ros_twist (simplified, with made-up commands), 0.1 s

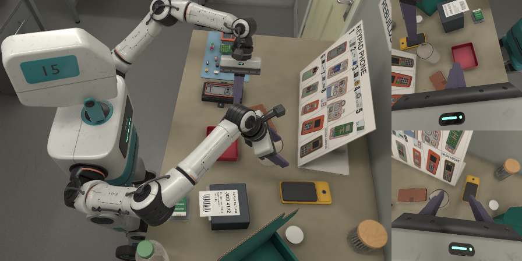R 646 -101 170, 55 8 -83, 14 -99 0, 80. L 518 80 163, -6 -52 -85, -99 11 0, 0. Base. Camera 418 -576 1053, -4 53 -85, 100 2 -3

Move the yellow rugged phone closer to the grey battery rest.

right_twist: {linear: {x: 0.169, y: -0.117, z: -0.094}, angular: {x: -0.07, y: 0.14, z: -0.21}}
right_gripper: {position: 0.080}
left_twist: {linear: {x: 0.000, y: 0.000, z: 0.000}, angular: {x: 0.00, y: 0.00, z: 0.00}}
left_gripper: {position: 0.000}
cmd_vel: {linear: {x: 0.000, y: 0.000}, angular: {z: 0.00}}
